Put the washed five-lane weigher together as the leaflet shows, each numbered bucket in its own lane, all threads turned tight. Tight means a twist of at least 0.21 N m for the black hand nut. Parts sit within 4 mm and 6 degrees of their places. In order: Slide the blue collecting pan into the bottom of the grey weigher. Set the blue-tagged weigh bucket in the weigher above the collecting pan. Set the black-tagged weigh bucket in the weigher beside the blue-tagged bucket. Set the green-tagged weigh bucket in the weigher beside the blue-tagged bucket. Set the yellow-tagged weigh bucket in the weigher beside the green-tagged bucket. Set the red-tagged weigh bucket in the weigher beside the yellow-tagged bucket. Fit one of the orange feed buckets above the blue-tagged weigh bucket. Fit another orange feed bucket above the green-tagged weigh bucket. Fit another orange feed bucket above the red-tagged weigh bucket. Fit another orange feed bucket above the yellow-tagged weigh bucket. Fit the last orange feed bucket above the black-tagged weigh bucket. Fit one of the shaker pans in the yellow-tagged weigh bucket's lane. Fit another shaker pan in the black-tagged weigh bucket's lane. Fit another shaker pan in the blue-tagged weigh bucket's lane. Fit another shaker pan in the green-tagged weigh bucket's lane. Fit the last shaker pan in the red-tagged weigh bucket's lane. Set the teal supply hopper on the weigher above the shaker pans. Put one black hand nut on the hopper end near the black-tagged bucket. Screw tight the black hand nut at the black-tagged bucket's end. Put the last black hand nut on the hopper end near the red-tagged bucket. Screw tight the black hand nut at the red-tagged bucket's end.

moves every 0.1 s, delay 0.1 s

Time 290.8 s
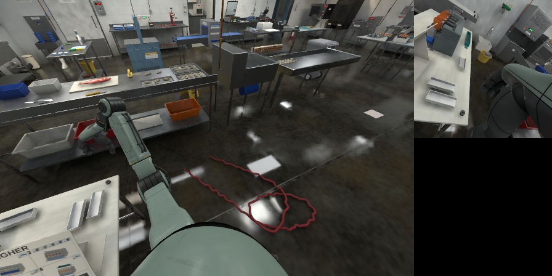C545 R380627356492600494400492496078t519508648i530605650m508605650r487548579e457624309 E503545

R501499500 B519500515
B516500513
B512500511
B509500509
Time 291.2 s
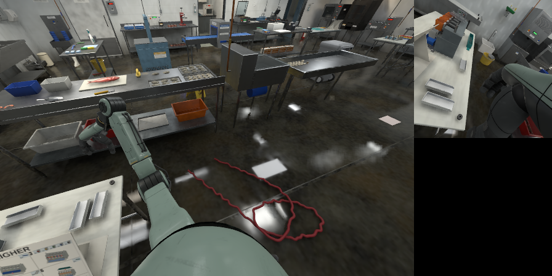C545 R380626356492599494400492496078t519508648i530605650m508605650r487548579e456624310 E503545

B505500506
hold
hold
hold
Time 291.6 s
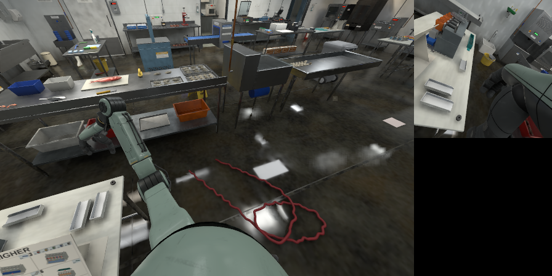C545 R380626356492599494400492496078t519508648i530605650m508605650r487548579e456624310 E503545

hold
hold
hold
hold
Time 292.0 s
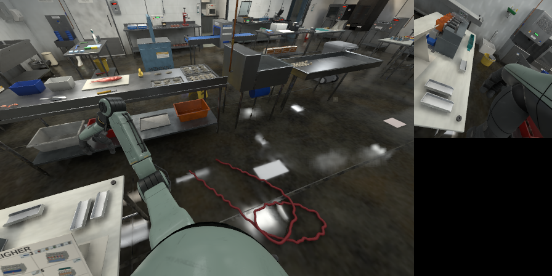C545 R380626356492599494400491496078t519508648i530605650m508605650r487548579e456624310 E503545

hold
E509500
E531500
E562500
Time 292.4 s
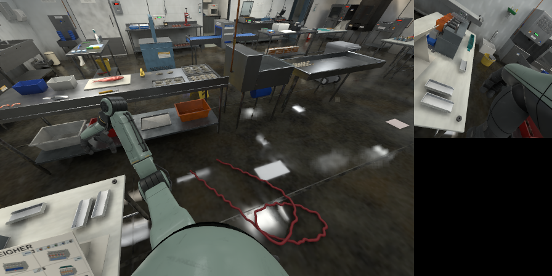C545 R383626359492599495400491498078t519508648i530605650m508605650r487548579e457624311 E504545

E594500
E621500
E640500
E650500
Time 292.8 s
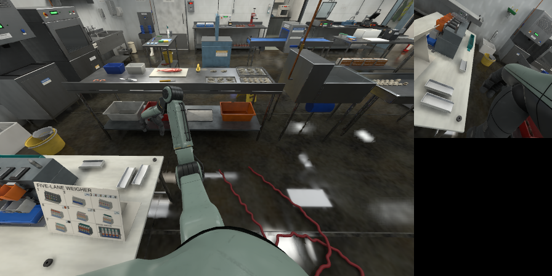C545 R445626397490599498408491538078t519508648i530605650m508605650r487548579e494624324 E528545

E651500
E641500
E621500
E593500
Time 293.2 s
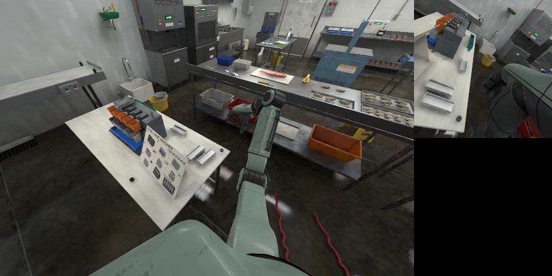C545 R557626400491599505449491586078t519508648i530605650m508605650r487548579e553624311 E565545

E559500
hold
hold
hold
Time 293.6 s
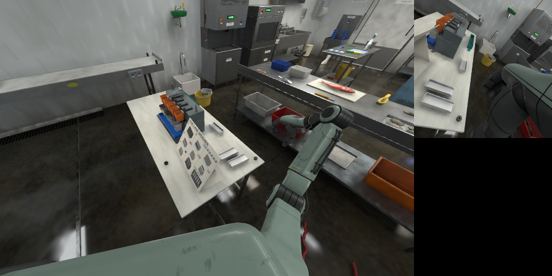C545 R599626380493599507473491596078t519508648i530605650m508605650r487548579e572624296 E580545

hold
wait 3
B501500500
B503500501
B506500503
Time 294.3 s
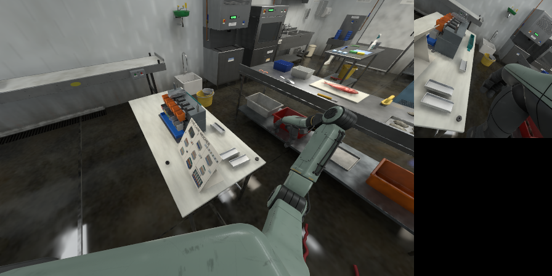C545 R600626380493600507474491596078t519508648i530605650m508605650r487548579e573624296 E580545

B509500505
B512500506
B515500507
B518500509
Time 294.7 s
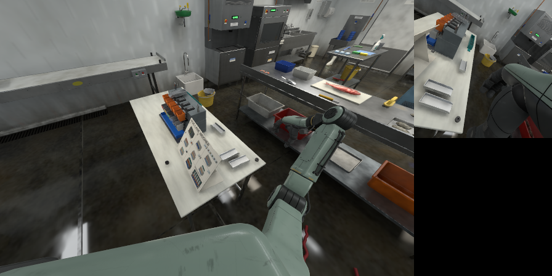C545 R600626380493600507474491596078t519508648i530605650m508605650r487548579e573624296 E580545

B520500511
B523500512
B526500513
B529500515
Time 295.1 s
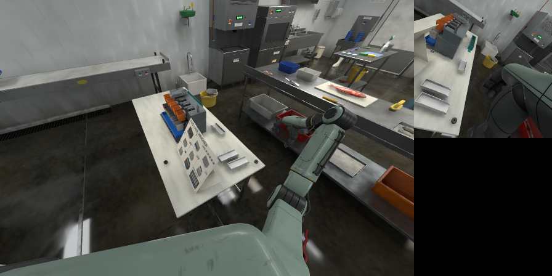C545 R600626380493600507474491596078t519508648i530605650m508605650r487548579e573624296 E580545

B532500517
B534501518
B536501520
R499500501 B538501520
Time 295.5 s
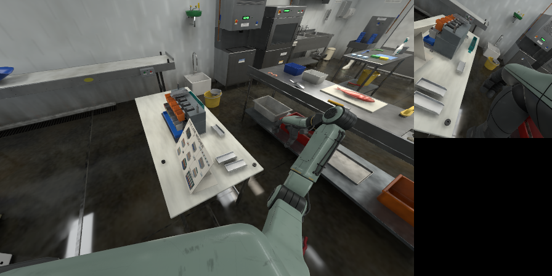C545 R600626380493599507474491596078t519508648i530605650m508605650r487548579e573624296 E580545

B541501521
B544501523
B546501525
B548501526
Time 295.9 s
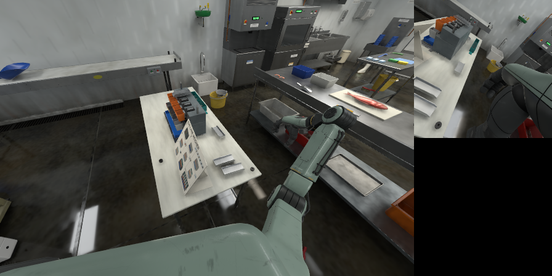C545 R600626380493600507474491596078t519508648i530605650m508605650r487548579e573624296 E580545

B549501527
B551501528
B553502529
B556502530
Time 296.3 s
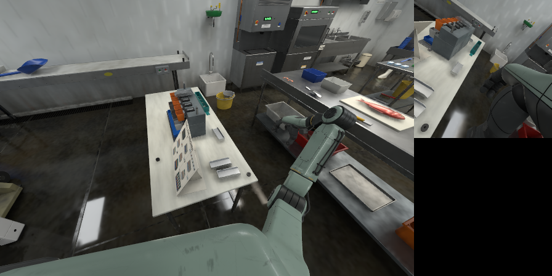C545 R600626380493600507474491596078t519508648i530605650m508605650r487548579e573624296 E580545

B557502530
B559502531
B560502532
B561502532
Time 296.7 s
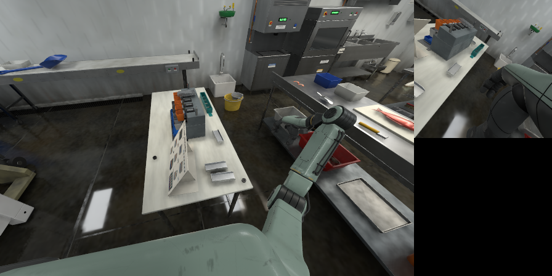C545 R600626380493599507474491596078t519508648i530605650m508605650r487548579e575624298 E580545

B562502533
B563502534
B564502534
B566502535
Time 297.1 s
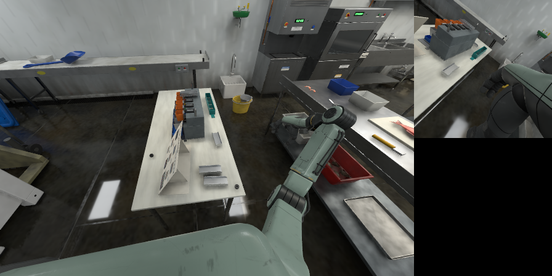C545 R600626380493599507474491596078t519508648i530605650m508605650r487548579e572624296 E580545

B566502536
B567503537
B567503537
B568502535
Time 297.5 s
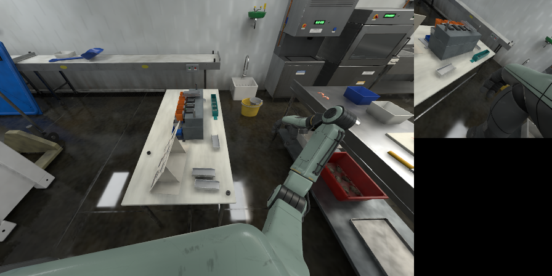C545 R600626380493599507474491596078t519508648i530605650m508605650r487548579e572624296 E580545

B568502534
B568503537
B567503537
B567503535
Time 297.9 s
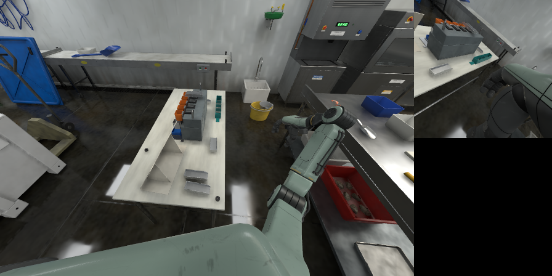C545 R600626380493599507474491596078t519508648i530605650m508605650r487548579e572624296 E580545

B567502535
B568502535
B567503536
B566503536
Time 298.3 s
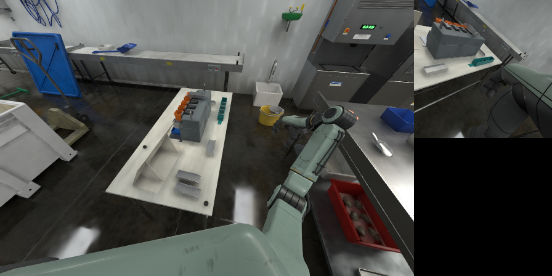C545 R600626380493600507474491596078t519508648i530605650m508605650r487548579e573624296 E580545

B565502533
B564502533
B564502534
B563502533
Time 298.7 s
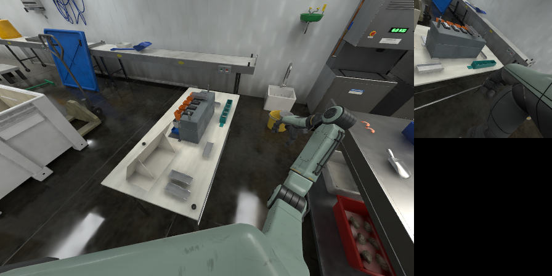C545 R600626380493600507474492596078t519508648i530605650m508605650r487548579e572624296 E580545

B561502532
B559502532
B559502531
B557502529
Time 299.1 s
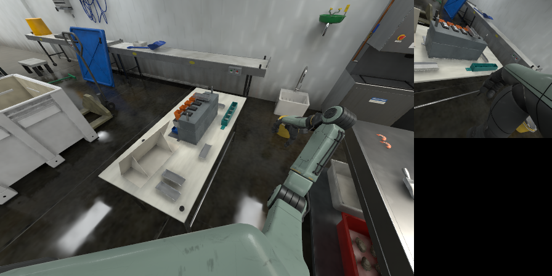C545 R600626380493599507474491596078t519508648i530605650m508605650r487548579e572624296 E580545

B555502528
B554502527
B552501526
B550501525
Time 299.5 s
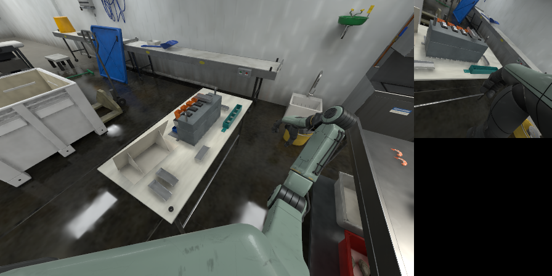C545 R600626380493599507474491596078t519508648i530605650m508605650r487548579e572624296 E580545

B547501525
B545501524
B543501522
B541501521
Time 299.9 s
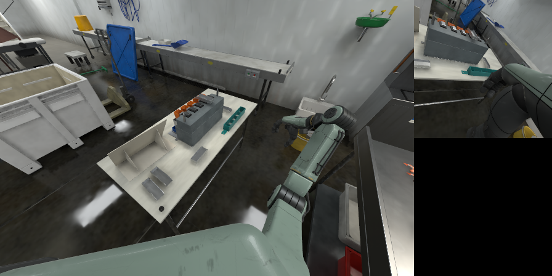C545 R600626380493599507474491596078t519508648i530605650m508605650r487548579e572624296 E580545

B539501520
B537501518
R500500499 B534501517
B531500515
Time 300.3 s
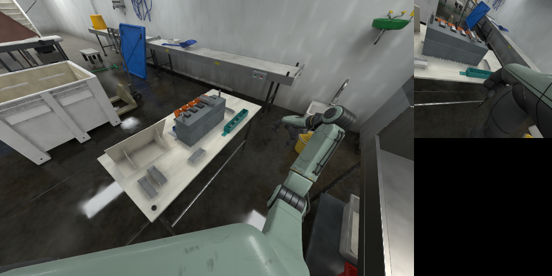C545 R600626380493599507474492596078t519508648i530605650m508605650r487548579e572624296 E580545

B529500513
B526500513
B523500513
B520500511
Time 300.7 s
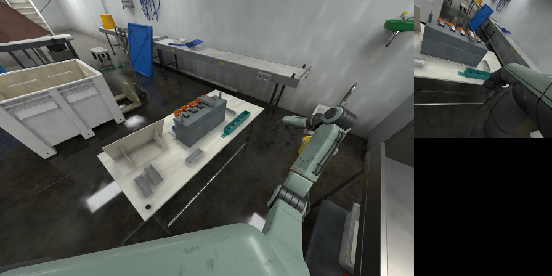C545 R600627380493599507474491596078t519508648i530605650m508605650r487548579e573624296 E580545

B518500510
B515500509
B512500508
B509500507
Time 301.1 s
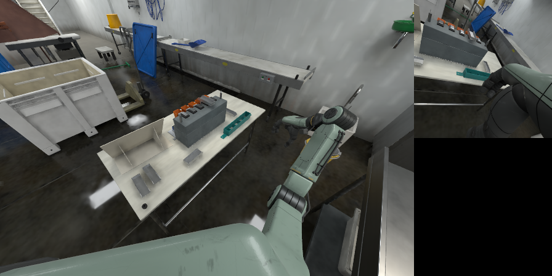C545 R600627380493599507474492596078t519508648i530605650m508605650r487548579e572624296 E580545

B506500505
B503500503
B502500503
B502500506
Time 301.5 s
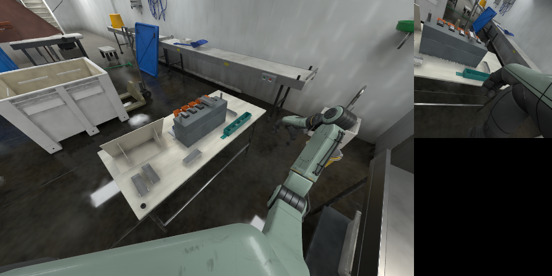C545 R600627380493599507474492596078t519508648i530605650m508605650r487548579e572624296 E580545

B503500510
B505500515
B507500520
R500500501 B508500525
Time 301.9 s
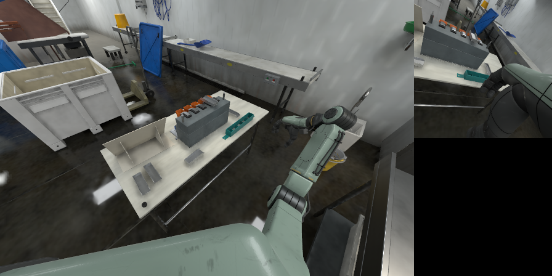C545 R600626380493599507474491596078t519508648i530605650m508605650r487548579e573624296 E580545

B510500530
B512501534
B513501538
B515501542
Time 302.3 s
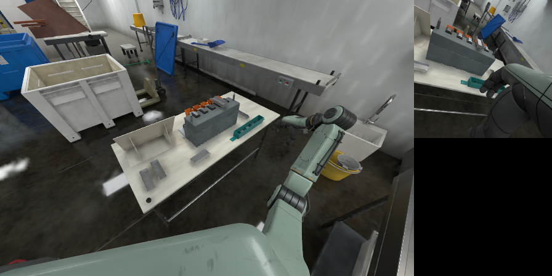C545 R600626380493599507474491596078t519508648i530605650m508605650r487548579e572624297 E580545

B516501546
R499500500 B517501550
B519501553
B520501557
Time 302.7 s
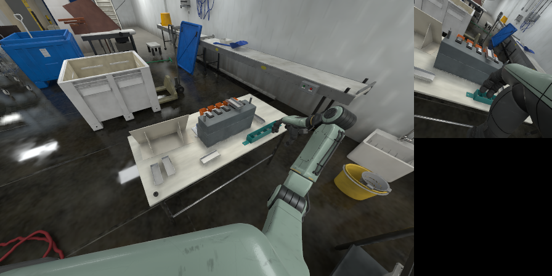C545 R600626380493599507474491596078t519508648i530605650m508605650r487548579e572624296 E580545

B520501560
B521502562
B522502564
R499500501 B523502565
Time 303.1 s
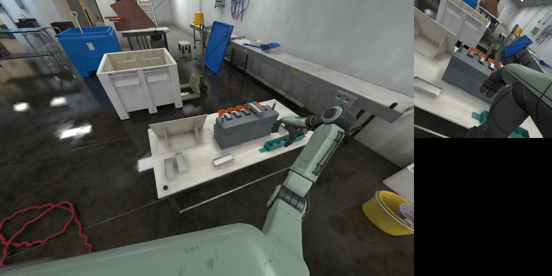C545 R600626380493599507474491596078t519508648i530605650m508605650r487548579e572624296 E580545

B523502566
B524502567
B524502568
B524502568
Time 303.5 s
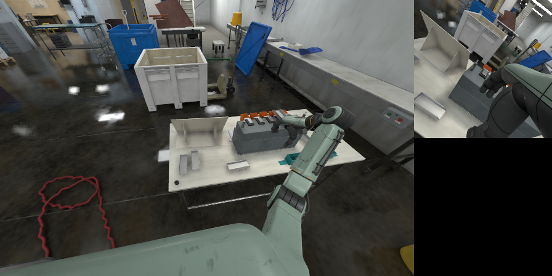C545 R600626380493599507474492596078t519508648i530605650m508605650r487548579e572624296 E580545

B523502568
B523502568
B523502567
B522502565
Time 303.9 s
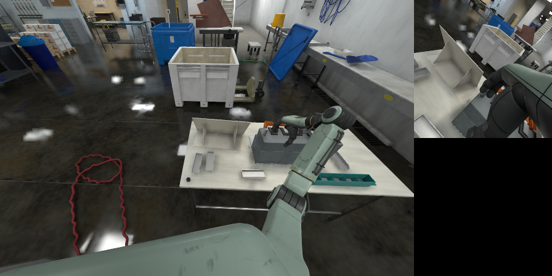C545 R600626380493600507474492596078t519508648i530605650m508605650r487548579e572624296 E580545

B522502563
B521502562
B520502559
B519502556
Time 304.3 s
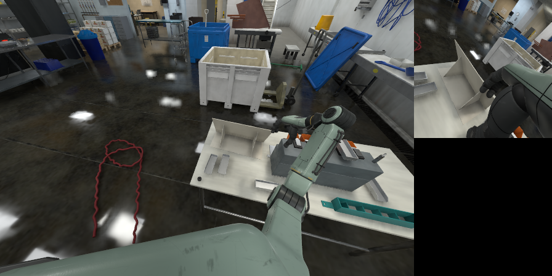C545 R600626380493600507474492596078t519508648i530605650m508605650r487548579e572624296 E580545

B518502553
B517502549
B516501545
R501499499 B514501541
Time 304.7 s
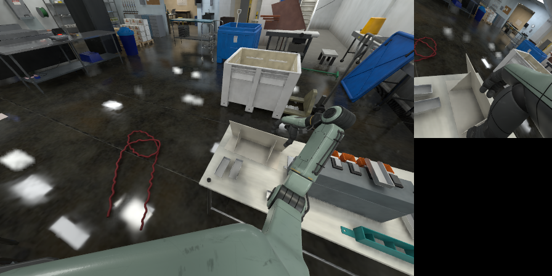C545 R600626380493600507474492596078t519508648i530605650m508605650r487548579e572624296 E580545

B512501537
B511501534
B510501529
B508501525
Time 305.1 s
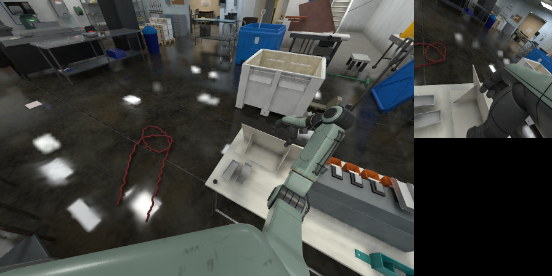C545 R600626380493600507474492596078t519508648i530605650m508605650r487548579e572624296 E580545

B506501520
R500500499 B505501515
R500500499 B503501510
R501500499
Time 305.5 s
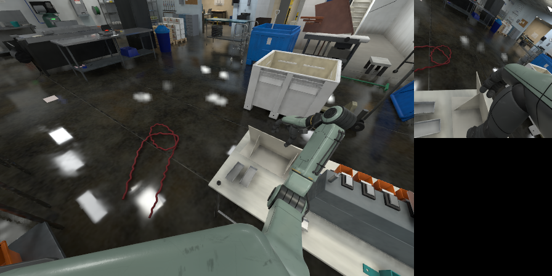C545 R600626380493600507474492596078t519508648i530605650m508605650r487548579e572624296 E580545

hold
hold
hold
hold
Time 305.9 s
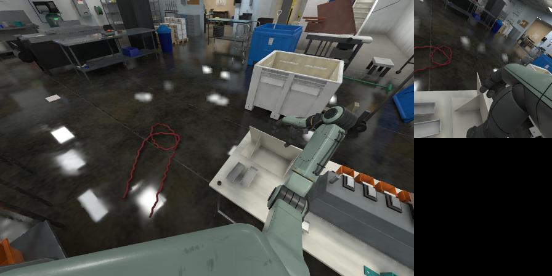C545 R600626380493599507474491596078t519508648i530605650m508605650r487548579e573624296 E580545

hold
hold
hold
E493500
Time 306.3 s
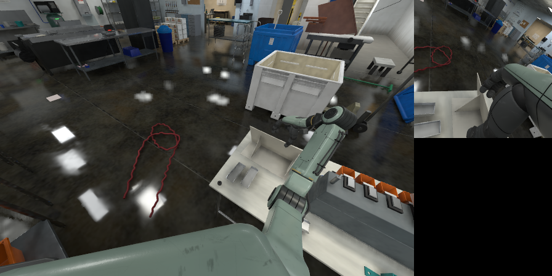C545 R600626380493599507474491596078t519508648i530605650m508605650r487548579e572624296 E580545

E471500
E439500
E406500
E384500
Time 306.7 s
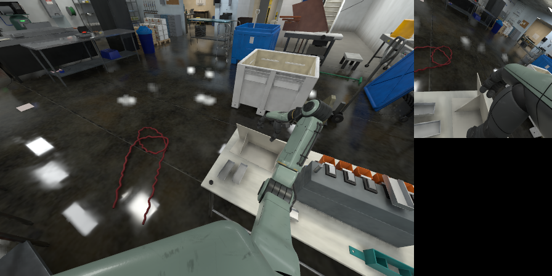C545 R576626393492599506459491591078t519508648i530605650m508605650r487548579e561624306 E571545

E379500
E393500
E422500
hold
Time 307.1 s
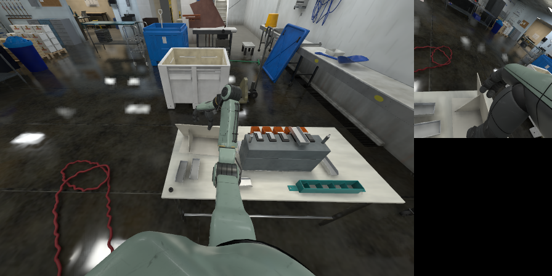C545 R490626407490599501421491561078t519508648i530605650m508605650r487548579e519624323 E543545

hold
hold
hold
hold
hold
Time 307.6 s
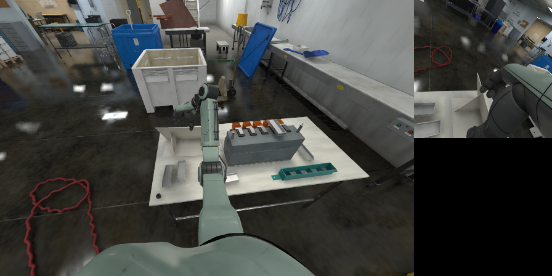C545 R472626404490599500415491552078t519508648i530605650m508605650r487548579e509624324 E537545

hold
R496507496500498500500
R492515492500496500500
R486526487501493500500
R480537483501490499500
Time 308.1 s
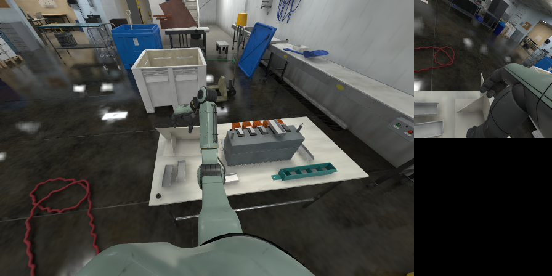C545 R469631402490600500413491548078t519508648i530605650m508605650r487548579e508626323 E537545

R476545479501488499500
R475549478501486500500
R475551477501485500500
R475551477501486500500
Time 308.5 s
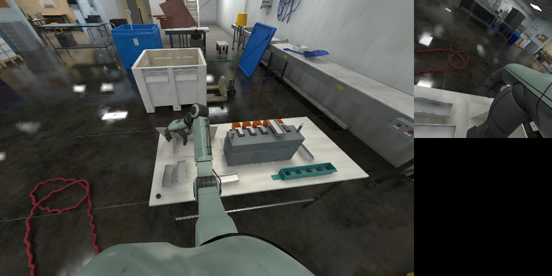C545 R459651393491600500405492530078t519508648i530605650m508605650r487548579e504636314 E537545

R474551477501486501500
R474551477501486501500
R475550476502488501500
R475550476501489501500
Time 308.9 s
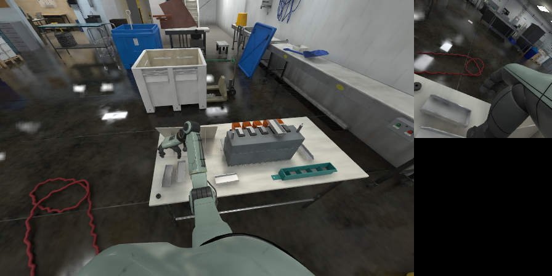C545 R447674383491600499401491509078t519508648i530605650m508605650r487548579e500643306 E537545

R479547479501491501500
R483542483501494501500
R489533489500496501500
R495522495
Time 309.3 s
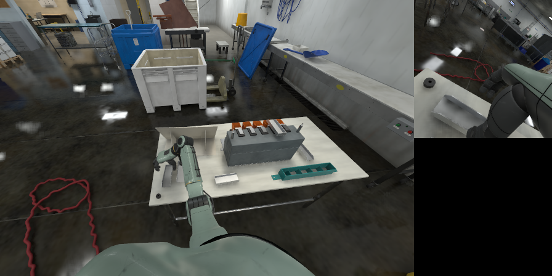C545 R438696374490599499401490496078t519508648i530605650m508605650r487548579e497648298 E537545

R499510498
hold
R500499500501500500500
hold
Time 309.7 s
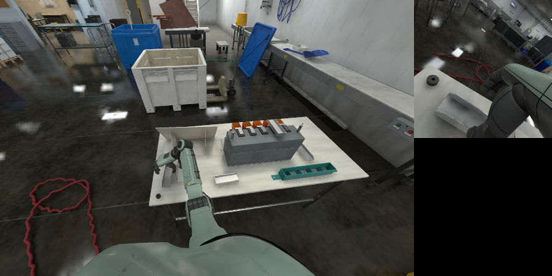C545 R438698373489599499401489496078t519508648i530605650m508605650r487548579e497649297 E537545

R500501500t500503501m500498500
R501506501i500497500m500497500
R501511502t500505500m500495500
R501515502500499500500
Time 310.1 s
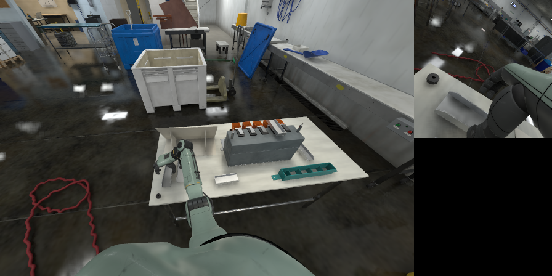C545 R438700374490599500401490496074t519510649i530603650m508602650r487548579e497649297 E537545

R501517502i500497500m500497500
R500516501t500502500i500497500
R500515500t500500501i500501500
R500512500t500505500i500499500m500497499r500500499
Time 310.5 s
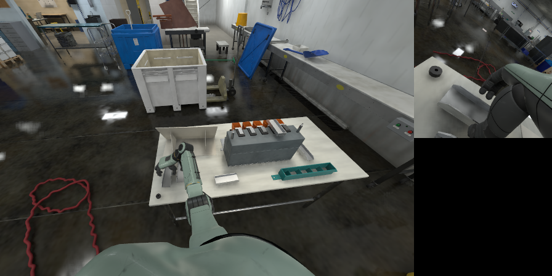C545 R438708374490599499401490495067t519513649i530600650m508599650r487548579e497648299 E537545

R500509500t500501500m500499500r500500501
R500505500i500500499m500499500r500500501
Rt500498500i500498500m500501501r500500501
Rm500501500
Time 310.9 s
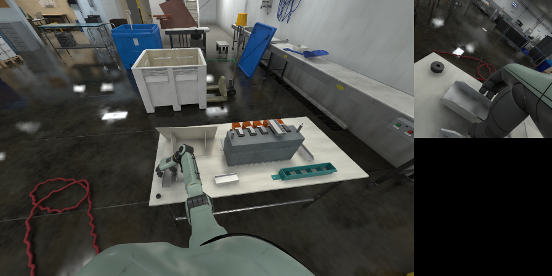C545 R438711374490599499401490495065t519515649i530600650m508598650r487548580e497648299 E537545

Rt500501500m500498500
Rt500505500i500496500m500494500
Rt500508500i500493500m500491500
Rt500511500i500490500m500489500
